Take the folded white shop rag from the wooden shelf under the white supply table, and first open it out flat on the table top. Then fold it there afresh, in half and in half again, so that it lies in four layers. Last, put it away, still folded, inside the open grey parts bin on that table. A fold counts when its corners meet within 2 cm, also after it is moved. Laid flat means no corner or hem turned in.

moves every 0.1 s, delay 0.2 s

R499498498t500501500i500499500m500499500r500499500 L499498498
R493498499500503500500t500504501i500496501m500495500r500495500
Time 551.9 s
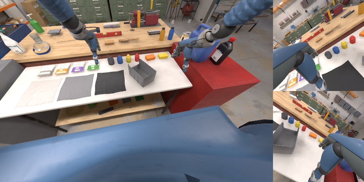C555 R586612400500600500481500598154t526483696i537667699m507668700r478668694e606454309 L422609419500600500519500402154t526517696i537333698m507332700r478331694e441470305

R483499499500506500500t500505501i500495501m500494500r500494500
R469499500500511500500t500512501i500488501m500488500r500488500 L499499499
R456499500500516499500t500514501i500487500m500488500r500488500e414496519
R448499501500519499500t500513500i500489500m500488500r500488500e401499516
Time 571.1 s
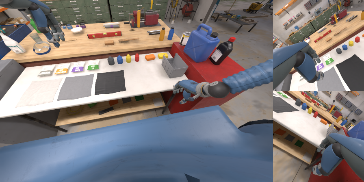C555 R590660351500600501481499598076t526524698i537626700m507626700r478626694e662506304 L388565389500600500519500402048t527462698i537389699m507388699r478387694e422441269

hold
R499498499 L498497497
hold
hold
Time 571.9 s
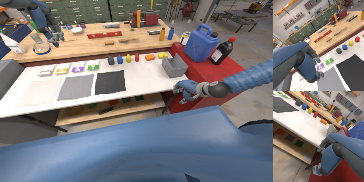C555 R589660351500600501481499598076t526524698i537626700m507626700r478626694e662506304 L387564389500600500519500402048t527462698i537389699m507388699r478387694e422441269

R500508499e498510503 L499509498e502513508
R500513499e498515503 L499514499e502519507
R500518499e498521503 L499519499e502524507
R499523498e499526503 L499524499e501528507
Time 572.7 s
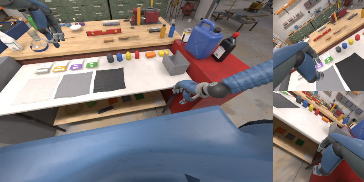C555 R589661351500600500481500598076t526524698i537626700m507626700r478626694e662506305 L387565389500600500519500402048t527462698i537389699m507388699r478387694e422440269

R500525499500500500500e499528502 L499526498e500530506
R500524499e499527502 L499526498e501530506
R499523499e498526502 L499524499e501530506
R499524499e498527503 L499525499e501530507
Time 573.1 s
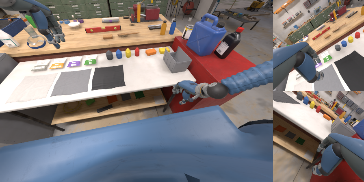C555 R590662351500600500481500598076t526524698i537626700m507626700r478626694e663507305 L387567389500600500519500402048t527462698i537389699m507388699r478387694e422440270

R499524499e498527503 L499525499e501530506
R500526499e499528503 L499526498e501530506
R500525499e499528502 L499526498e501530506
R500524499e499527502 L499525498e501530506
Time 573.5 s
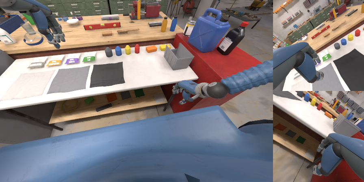C555 R589662351500600500481500598076t526524698i537626700m507626700r478626694e663507305 L387566389500600500519500402048t527462698i537389699m507388699r478387694e422440270

R500525499e499528503 L499526499e501530506
R499525498e498527503 L499525499e501530506
R499525498e498527503 L499525499e501530506
R499525499e498528503 L499525499e501530506
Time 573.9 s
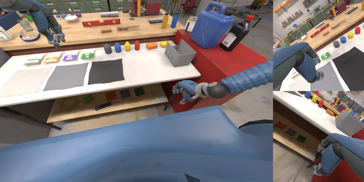C555 R590662352500600500481500598076t526524698i537626700m507626700r478626694e663507305 L387567389500600500519500402048t527462698i537389699m507388699r478387694e422440270

R500524499e498527502 L499525498e501530506
R500525499e499528502 L499526498e501530506
R500525499e499528502 L499526498e501530506
R500524499e498527502 L499525499e501530506
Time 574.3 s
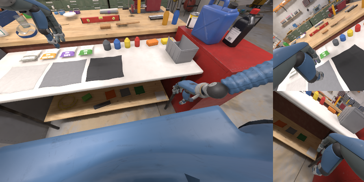C555 R590662351500600500481500598076t526524698i537626700m507626700r478626694e663507306 L387566389500600500519500402048t527462698i537389699m507388699r478387694e422440270

R500525499e498528503 L499526499e501530506
R500525499e498527503 L500526499e501530506
R500526499e499528503 L500526499e501530506
R500525499e499528503 L500526499e501530506
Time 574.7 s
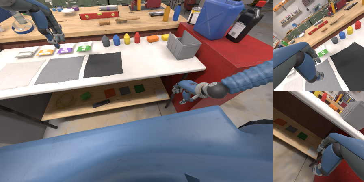C555 R590662352500600500481500598076t526524698i537626700m507626700r478626694e663508305 L387566389500600500519500402048t527462698i537389699m507388699r478387694e422441270

R500524499e499527502 L499525498e501529505
R499523499e499526502 L499524498e501529505
R499524499e499527502 L499524498e501529505
R499523499e498526502 L499524499e501529505
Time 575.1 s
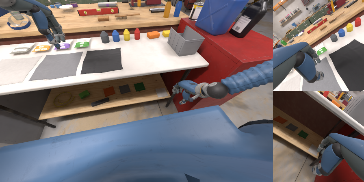C555 R590662352500600500481500598076t526524698i537626700m507626700r478626694e663507306 L387567389500600500519500402048t527462698i537389699m507388699r478387694e422440270

R500521499e498523501 L499521499e503529505
R500516500e497518501 L499517499e504526504
R500511499e497513501 L499511499e503519504
Re498507502 Le502512505
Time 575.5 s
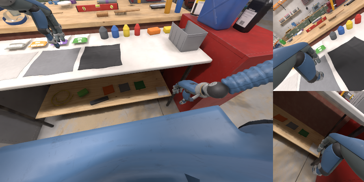C555 R590661352500600500481500598076t526524698i537626700m507626700r478626694e663507305 L387566389500600500519500402048t527462698i537389699m507388699r478387694e422440270

R500501499
hold
hold
R498507506
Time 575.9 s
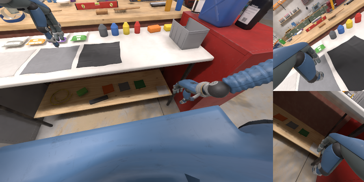C555 R590660352500600500481500598076t526524698i537626700m507626700r478626694e662506305 L387564389500600500519500402048t527462698i537389699m507388699r478387694e423441270

R496515513500501500500e497520515
R494525521e498533519
R493530526500501500500e493535525
R492535531501501500500e478528540
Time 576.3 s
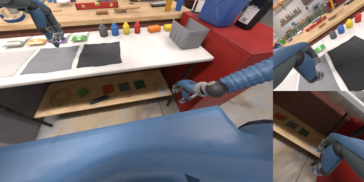C555 R589663354500600500481500598076t526524698i537626700m507626700r478626694e662508307 L387565389500600500519500402048t527462698i537389699m507388699r478387694e423441270

R491539534501501500500e466525549
R489542537501502501500e463529549
R488544538e467536542
R488544539e470540536
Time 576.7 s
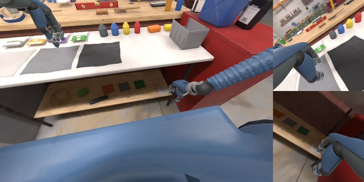C555 R587676365501600499483501598076t526524698i537626700m507626700r478626694e655517319 L387564389500600500519500402048t527462698i537389699m507388699r478387694e423441270

R488544539502501501500e471542532
R489540535e473539527
R491533529502502500500e479534520
R494522520e485527513
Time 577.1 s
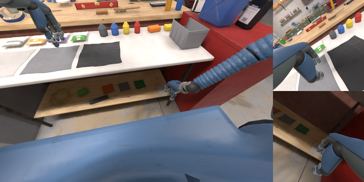C555 R583689376501600498484502599076t526524698i537626700m507626700r478626694e644527333 L387564389500600500519500402048t527462698i537389699m507388699r478387694e423441269

R496510511e492516507
Re498509502
hold
hold
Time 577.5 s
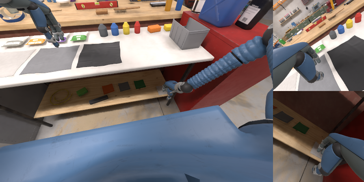C555 R581699384501600498486502599076t526524698i537626700m507626700r478626694e637536338 L387565389500600500519500402048t527462698i537389699m507388699r478387694e423441269

hold
hold
hold
R501498500
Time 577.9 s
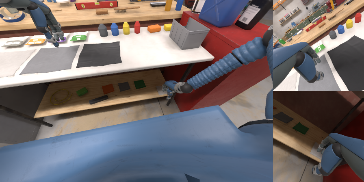C555 R581699384501600499486501599076t526524698i537626700m507626700r478626694e638536338 L388564389500600500519500402048t527462698i537389699m507388699r478387694e423441269

R501498501
hold
hold
hold
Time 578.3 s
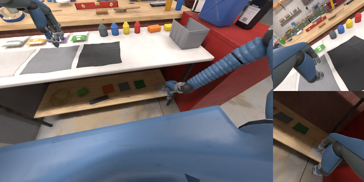C555 R581699385501600500486501599076t526524698i537626700m507626700r478626694e638536338 L388564389500600500519500402048t527462698i537389699m507388699r478387694e423441269

hold
Re506507496
Re516513489
R500499499e522518484
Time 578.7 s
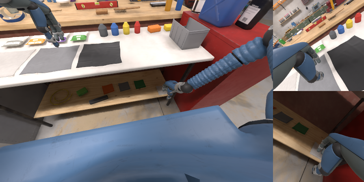C555 R581699385501600500486501599076t526524698i537626700m507626700r478626694e638536338 L388564389500600500519500402048t527462698i537389699m507388699r478387694e423441269

Re524522480
Re526523478
R500498499501500501500e524523478
Re522524478
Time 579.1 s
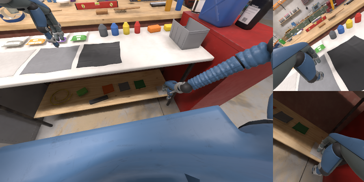C555 R581700384501600499486501599076t526524698i537626700m507626700r478626694e644541333 L388565389500600500519500402048t527462698i537389699m507388699r478387694e423441269

Re520522479
Re518521480
Re517521480
Re516521480
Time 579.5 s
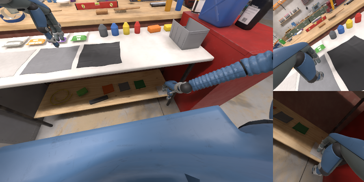C555 R581699385501600499486501599076t526524698i537626700m507626700r478626694e652548326 L387565389500600500519500402048t527462698i537389699m507388699r478387694e423441269

Re514523480
Re512523481
Re511521482
R500498500e510519483
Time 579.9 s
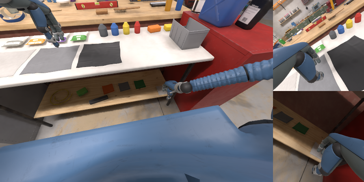C555 R581699385501600499486501599076t526524698i537626700m507626700r478626694e657554320 L387565389500600500519500402048t527462698i537389699m507388699r478387694e423441269

Re508520484
Re508518484
Re507517485
Re505515488
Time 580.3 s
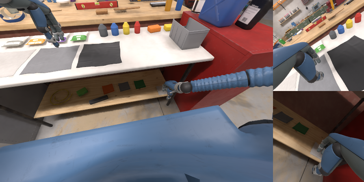C555 R581699385501600499486501599076t526524698i537626700m507626700r478626694e661561313 L387565389500600500519500402048t527462698i537389699m507388699r478387694e423441269

hold
hold
hold
hold
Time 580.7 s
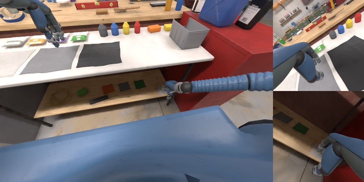C555 R581699385500600500486501599076t526524698i537626700m507626700r478626694e663565309 L387565389500600500519500402048t527462698i537389699m507388699r478387694e423441269

R498501509
R496505521
R493510538
R490514550e471514531
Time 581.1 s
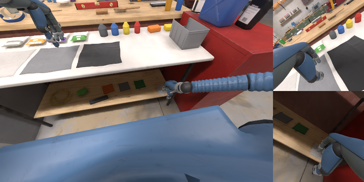C555 R581699385500600500486500599076t526524698i537626700m507626700r478626694e663566309 L387564389500600500519500402048t527462698i537389699m507388699r478387694e423441269

R488516557
R488516558
R489513551
R492509540
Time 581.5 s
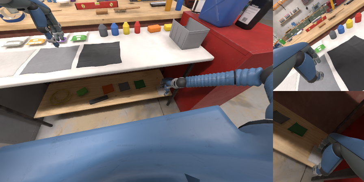C555 R578706402500600498485502599076t526524698i537626700m507626700r478626694e655569318 L387565389500600500519500402048t527462698i537389699m507388699r478387694e423441269

R495504524
hold
hold
hold
